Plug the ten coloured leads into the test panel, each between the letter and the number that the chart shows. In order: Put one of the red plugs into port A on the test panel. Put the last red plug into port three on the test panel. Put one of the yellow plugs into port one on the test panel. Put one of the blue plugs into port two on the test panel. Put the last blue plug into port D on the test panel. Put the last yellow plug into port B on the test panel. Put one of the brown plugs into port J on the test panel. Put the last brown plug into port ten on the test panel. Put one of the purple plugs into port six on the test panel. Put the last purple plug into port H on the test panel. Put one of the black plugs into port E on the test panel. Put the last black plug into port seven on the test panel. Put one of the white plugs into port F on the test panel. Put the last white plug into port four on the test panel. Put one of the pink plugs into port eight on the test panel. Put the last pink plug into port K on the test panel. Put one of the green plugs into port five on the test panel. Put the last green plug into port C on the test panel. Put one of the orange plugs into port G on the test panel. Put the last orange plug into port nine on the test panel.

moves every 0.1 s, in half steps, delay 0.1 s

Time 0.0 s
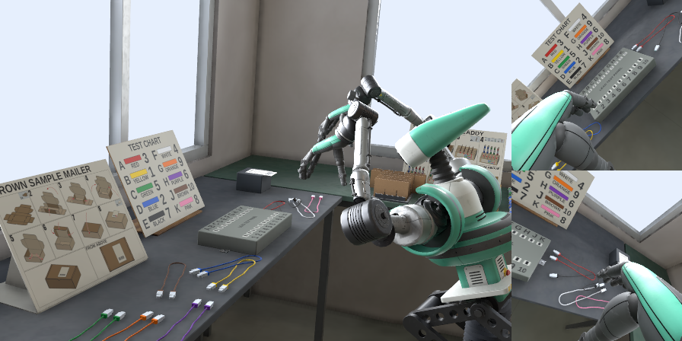C512 R575586791500600500417500556096t515488623i521606624m504606625r487607622l472604602e662576816 L556596694500600500582500443096t515512623i521394624m504394625r487393622l472396602e573604616

hold
Lm500502500
Li498500500m500519499r500511501l500502501
Li496500500m500544485r500542494l502524507
Li495500500m501555462r502564467l506554496
Lm502542456r503552448l507561468
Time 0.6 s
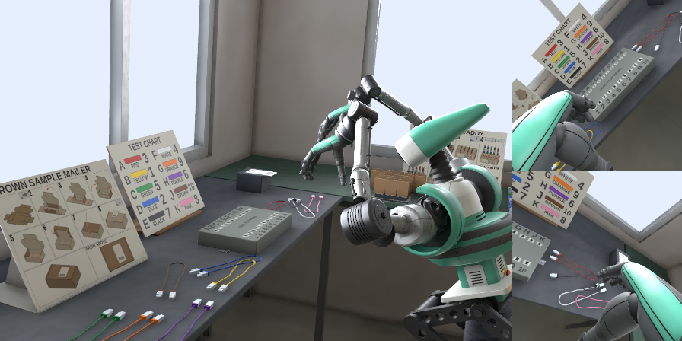C512 R575586791500600500417500556096t515488623i521606624m504606625r487607622l472604602e662576816 L556596694500600500582500443092t515512623i519394624m504416623r487409622l472402605e573604616

Li498500500m502518468r502524456l504538454
Lm501504487l502512463
Lm500501494r500500495l500500483
Lm500500496r500499495l501500494
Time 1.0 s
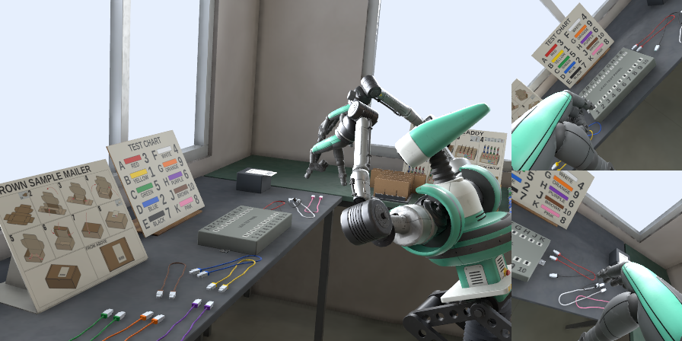C512 R575586791500600501417500556096t515488623i521606624m504606625r487607622l472604602e662576816 L556596694500600500582500443072t515512623i516395624m506456578r490461570l478461563e573604616

Rm500498500 Lr500499496
Ri498500500m500481499r500489501l500498501
Ri496500500m500456485r500458494l502476507
Ri495500500m502445462r502436467l506446496
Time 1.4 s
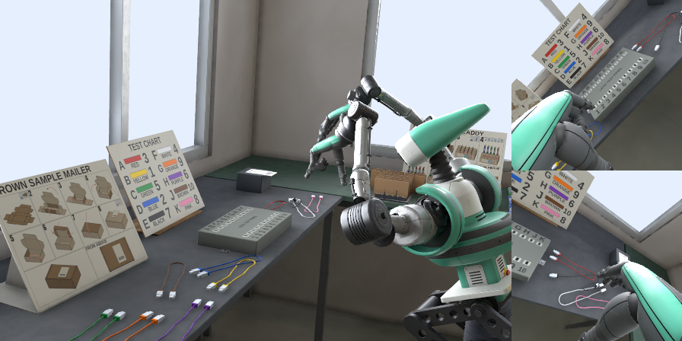C512 R575586791500600501417500556096t515488623i520606624m504594625r487600622l472602603e662576816 L556596694500600500582500443072t515512623i516394624m506456575r490460567l479461559e573604616

Rm502458456r503449447l507439468
Ri498500500m502482468r502476456l505461455
Rl501489465
Rm500499494l500501483
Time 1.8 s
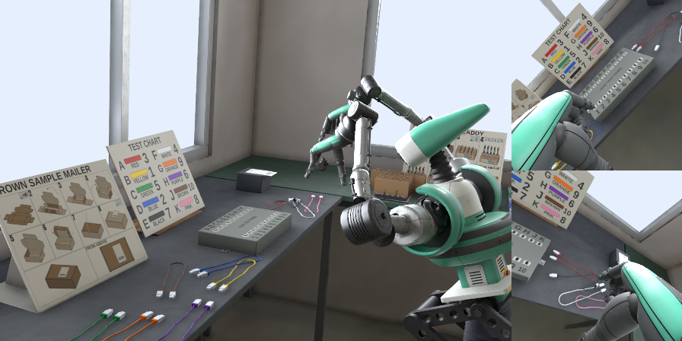C512 R575586791500600501417500556071t515488623i516604624m506544580r490540572l479538570e662576816 L556596694500600500582500443072t515512623i516394624m506456575r490460567l479461559e573604616

Rm500500496r500500498
R502494498r500501496 L502494498
R504482499l501500499e498492500 L502484498e500488500
R504468497502500502500r500500498e498480498 L504470497502500502500e502476498
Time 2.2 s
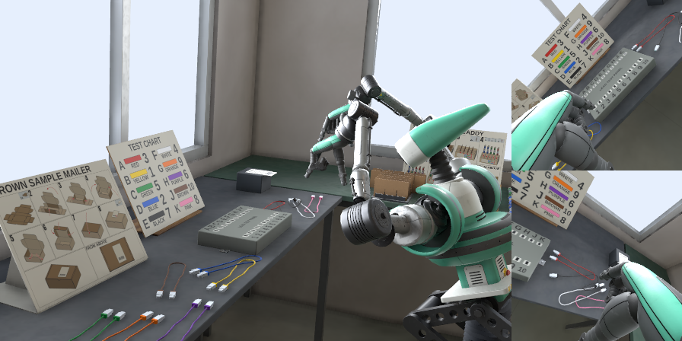C512 R575585791500600500417500556072t515488623i516605624m506544575r490540568l478539560e662576816 L556596694500600500582500443072t515512623i516394624m506456575r490460567l479461559e573604616

R504456497r500500499e503466494 L504460497e507460495
R504452497e505456491 L506452497e511450493
R504444499e506450487 L502444498e508444499
R502444500e506452487 L500442500e504446502
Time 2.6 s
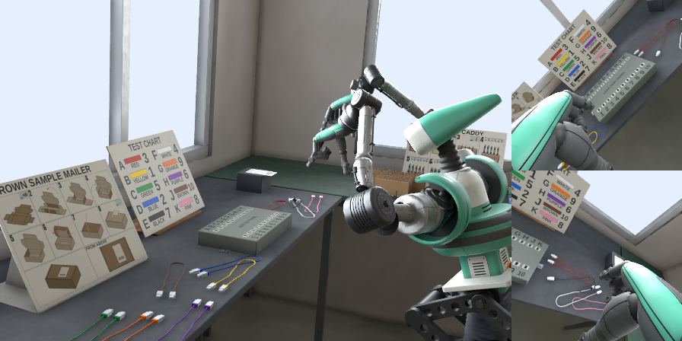C512 R576577790499600501417499556072t515488623i516605624m506544575r490540567l479539560e662570815 L557588694499600501582501443072t515512623i516394624m506456575r490460567l479461559e574597616

R500452500e505456489 L500450500e504452500
R500456500e505456489 L500454500e508454497
R500462500e507458491 L500462500e511458493
R500462500e507458491 L502462500e509458495
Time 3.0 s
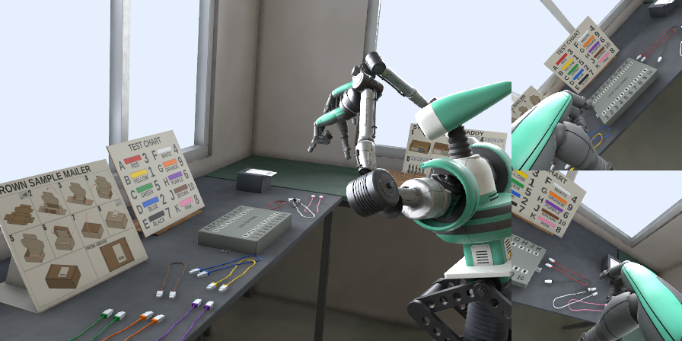C512 R576566790499600501417499556072t515488623i516605624m506544575r490540566l479539560e663560812 L557577694500600501582501443072t515512623i516394624m506456575r490460567l479461559e575587616

R500462500e509456491 L502462500500500502500e511456493
R500458500e509454491 L500456500e509454495
R500456500e507454489 L500456500e509452495
R500458500e507454489 L500458500e509452495
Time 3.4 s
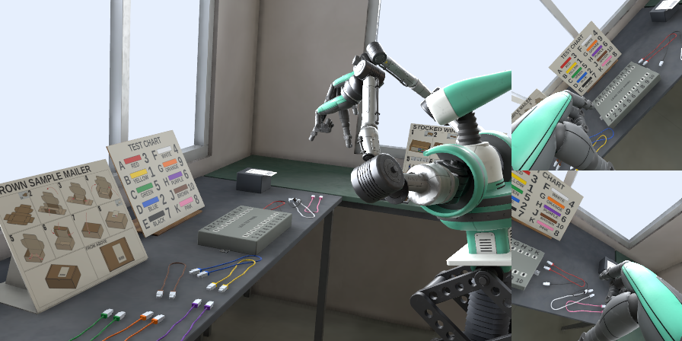C512 R576557790499600501417499556072t515488623i516605624m506544575r490540566l479539560e665551810 L557568694499600501582502443072t515512623i516394624m506456575r490460567l479461559e577578615

R500460502e507458491 L500460500e508456497
R498458502e507456491 L498458502e506456499
R498456500e505452489 L500454502e506452501
R500458500e505452489 L500454500e506452499
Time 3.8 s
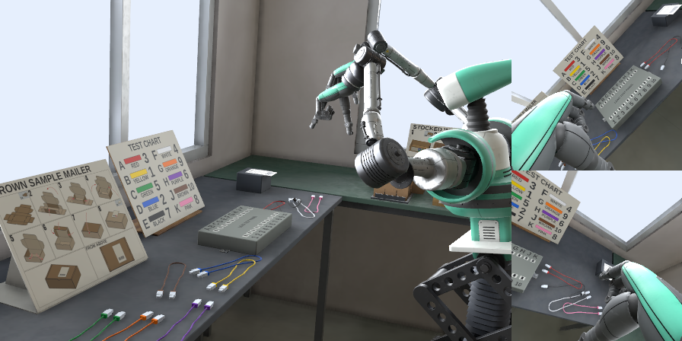C512 R576548791499600501417499556072t515488623i516605624m506544575r490540566l479539560e666542807 L557560694499600501582501443072t515512623i516394624m506456575r490460567l479461559e579568614

R500456502e505454489 L500454500e504454502
R498460502e503458490 L498460502e504458502
R498460502e503456490 L498460502498500498500e501458504
R498464502e505458493 L498462502e504458500
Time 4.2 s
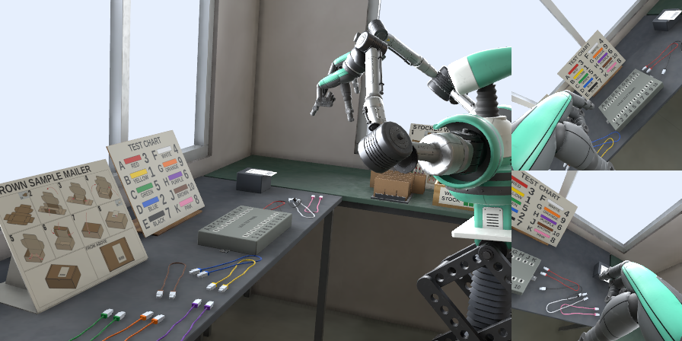C512 R576541791500600501417499556072t515488623i516605624m506544575r490540566l479539560e667532805 L557552694499600501582501443072t515512623i516394624m506456575r490460567l479461559e580559615

R498472502498500500500e505462493 L498470502e506464499
R498484502e500476496 L498482502e502482500
R498496502500500498500e498494498 Le499502506
hold
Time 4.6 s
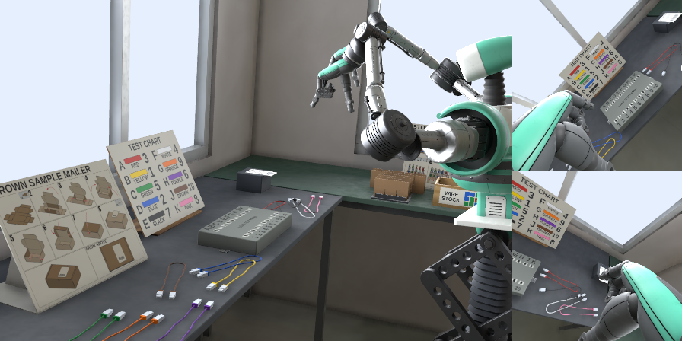C512 R575535791500600500417500556072t515488623i516605624m506544575r490540566l479539560e668525804 L556546694500600500582500443072t515512623i516394624m506456575r490460567l479461559e580552615

hold
hold
hold
B500500499
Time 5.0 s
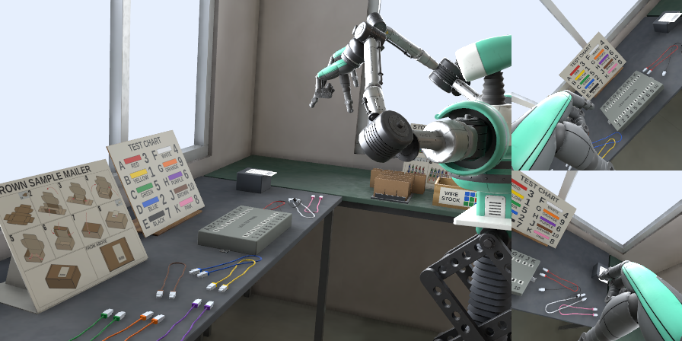C512 R575535791501600501417500556072t515488623i516605624m506544575r490540566l479539560e668525804 L556546694500600500582500443072t515512623i516394624m506456575r490460567l479461559e580553615

B504498492
B511494479
B519489464
B525485450
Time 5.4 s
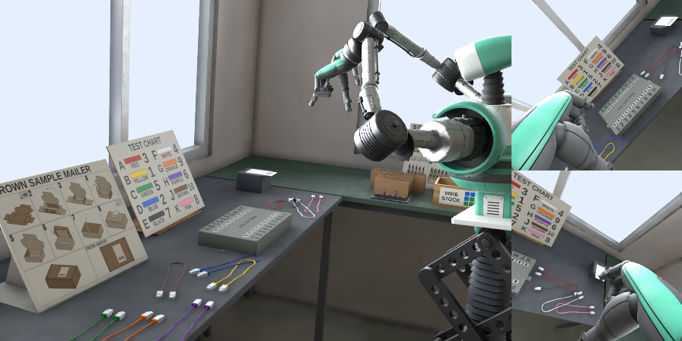C512 R578534796500600501420499559072t515488623i516605624m506544575r490540566l479539560e669525806 L555545700500600501580501440072t515512623i516394624m506456575r490460567l479461559e577553620

B531481438
B535479430
B537478427
B537478426
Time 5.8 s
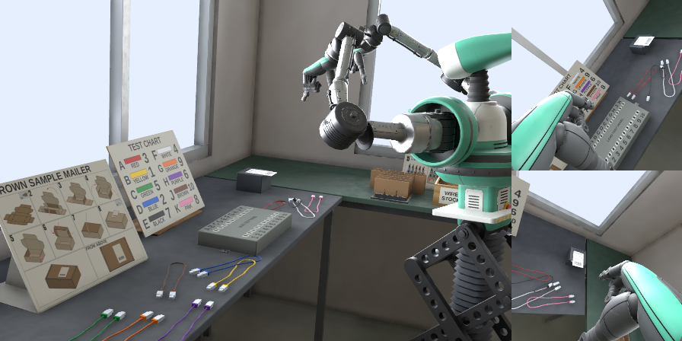C512 R591535828501600501431500573072t515488623i516605624m506544575r490540566l479539560e682525819 L551546738500600501568500427072t515512623i516394624m506456575r490460567l479461559e560553650

B535478430
B531480437
B526484447
B520489460
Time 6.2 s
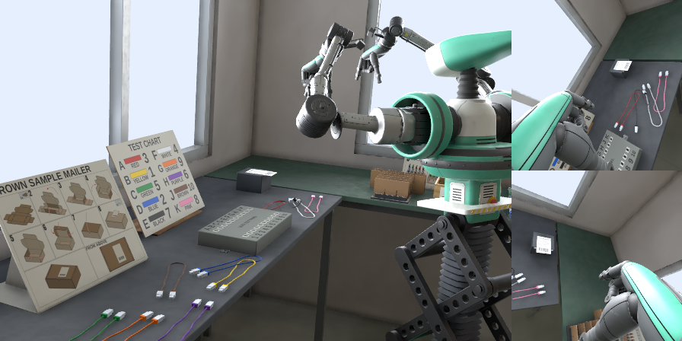C512 R609535855501600500445500583072t515488623i516605624m506544575r490540566l479539560e700525831 L555546773500600500555500416072t515512623i516394624m506456575r490460567l479461559e547553690

B512494476
B505497491
hold
hold
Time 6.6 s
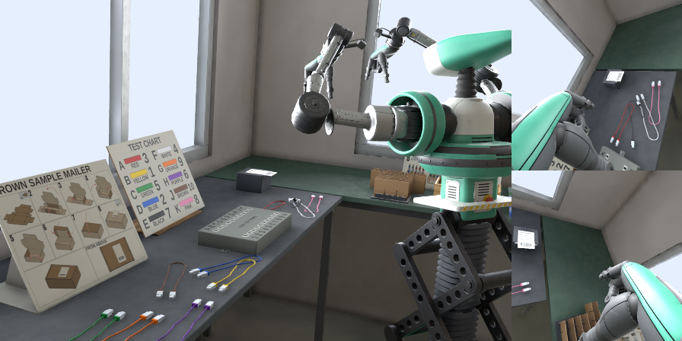C512 R619535866501600500451500587072t515488623i516605624m506544575r490540566l479539560e708525835 L559546788500600500548500412072t515512623i516394624m506456575r490460567l479461559e544553707

hold
hold
hold
hold
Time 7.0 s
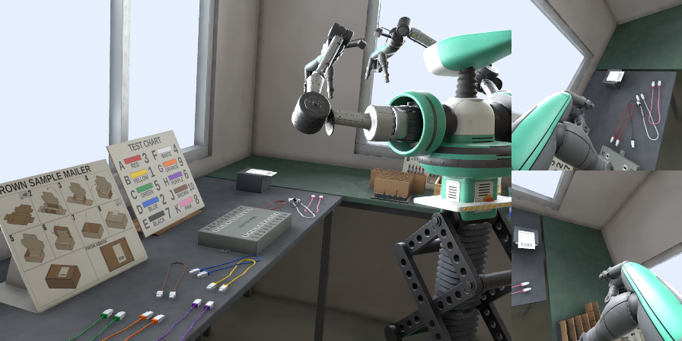C512 R619535866501600500451500587072t515488623i516605624m506544575r490540566l479539560e708525835 L559546788500600500548500412072t515512623i516394624m506456575r490460567l479461559e544553707

hold
hold
hold
hold
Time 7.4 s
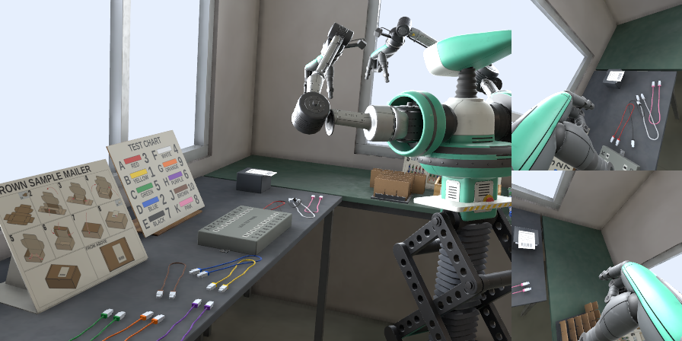C512 R619535866501600501451500587072t515488623i516605624m506544575r490540566l479539560e708525835 L559546788500600500548500412072t515512623i516394624m506456575r490460567l479461559e544553707

R500500500
R497502496496500503500
R492506487491498509500
R486510480484498516500
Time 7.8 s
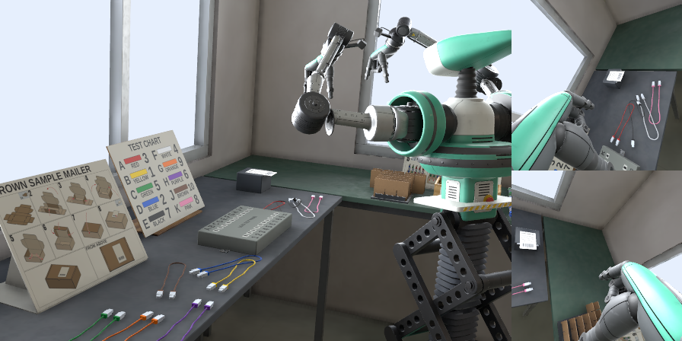C512 R619535865499600499451501587072t515488623i516605624m506544575r490540566l479539560e708525835 L559546788500600500548500412072t515512623i516394624m506456575r490460567l479461559e544553707

R483514474477498521500e513512508
R482514468469498524500e521514507
R479510459462498530500e523518509
R476506449453500535500e525526511
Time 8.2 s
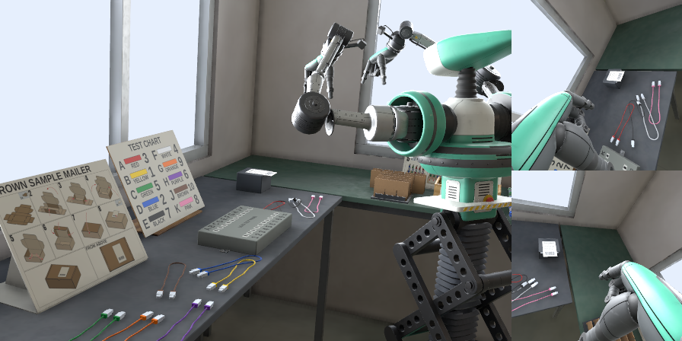C512 R614538858485597481449509586072t515488623i516605624m506544575r490540566l479539560e710528837 L559546788500600500548500412072t515512623i516394624m506456575r490460567l479461559e544553707

R477498441447502538500e529530512
R482490437437504540500e533536512
R486476434428506541500e537538511
R494462433418508540500e543538507
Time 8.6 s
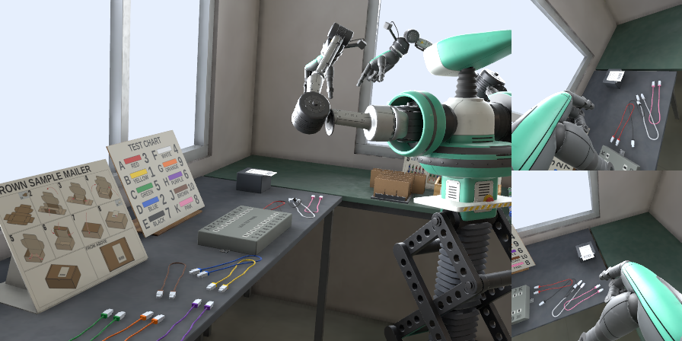C512 R609537845461575447446528579072t515488623i515605624m506544575r490540566l479539560e716534839 L559546788500600500548500412072t515512623i516394624m506456575r490460567l479461559e544553706

R502444436410510539500e546540506
R513432445401512538500e548542504
R523418459393512535500e552546500
R535412476385512530500e555546497
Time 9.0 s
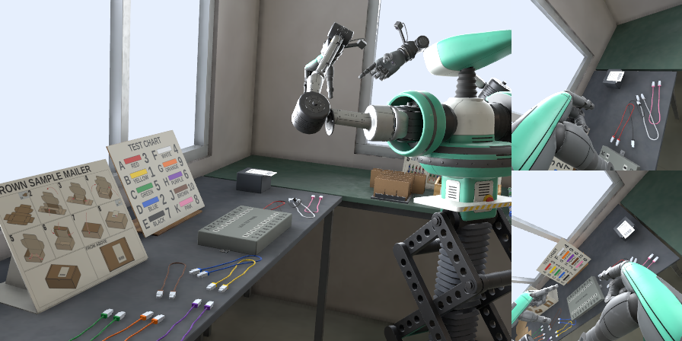C512 R609523831442517420440558555072t515488623i515606624m506544575r490540566l479539560e725541841 L559545788500600500548500412072t515512623i516394624m506456575r490460567l479461559e544553707

R545408496378510525500e555544493
R555410515373508520500e556542489
R560416536369504516500e556542485
R565428560363504513500e557540481
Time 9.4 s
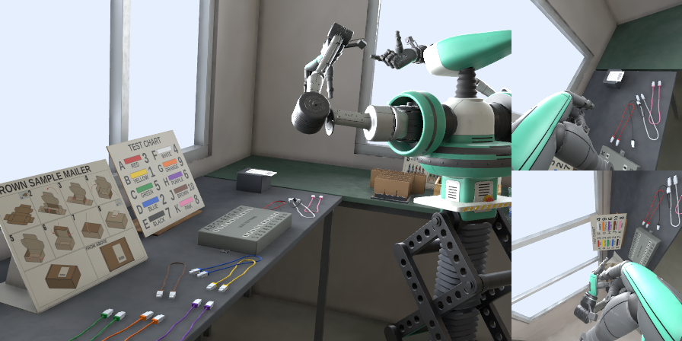C512 R617504831439452437433574508072t515488623i515606624m506544575r490540566l479539560e736550839 L559546788500600500548500412072t515512623i516394624m506456575r490460567l479461559e544553707

R570438589359504515500e557536477
R576454618355506516500e554530474
R580476637353508518500e554526470
R581506639351506518500e552522468
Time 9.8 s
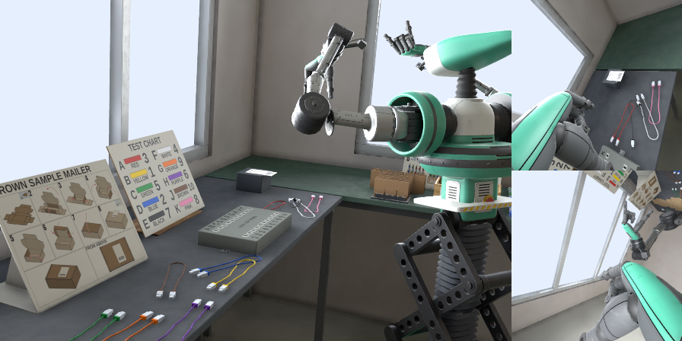C512 R633489855444419520427537443072t515488623i515606624m506544575r490540566l479539560e748556835 L559546788500600500548500412072t515512623i516394624m506456575r490460567l479461559e544553707

R579540627353504518500e553516464
R575570610357504518500e549512464
R570590587361506519500e543508465
R565612564363506517500
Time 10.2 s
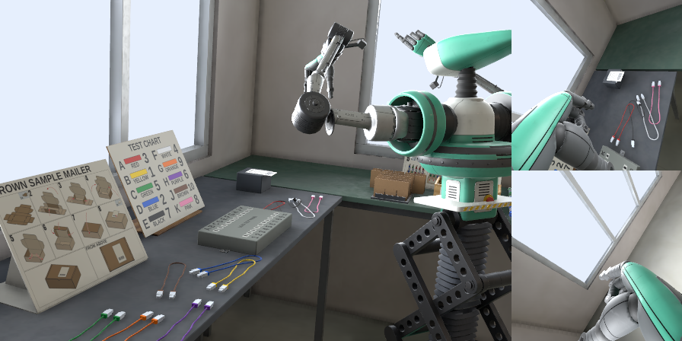C512 R648501883452471583424465444072t515488623i515606624m506544575r490540566l479539560e758559828 L559546788500600500548500412072t515512623i516394624m506456575r490460567l479461559e544553706

R565618542367512516500
R566624522373518512500
R568624504384524510500
R574618489397528505500
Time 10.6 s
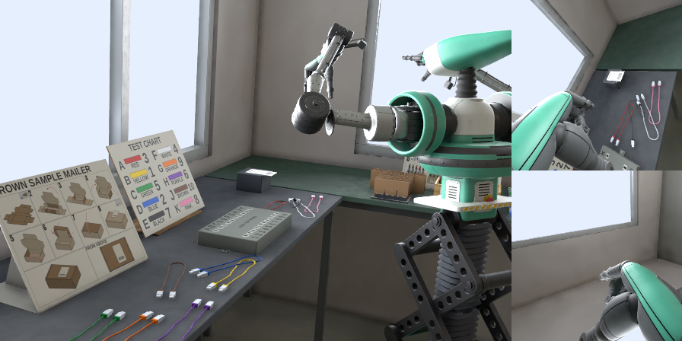C512 R660525891458538582427432494072t515488623i515606624m506544575r490540566l479539560e767558820 L559546788500600500548500412072t515512623i516394624m506456575r490460567l479461559e544553707

R573610477407532501500
R571596466416532498500
R565584460424532497500
R560572455434532494500
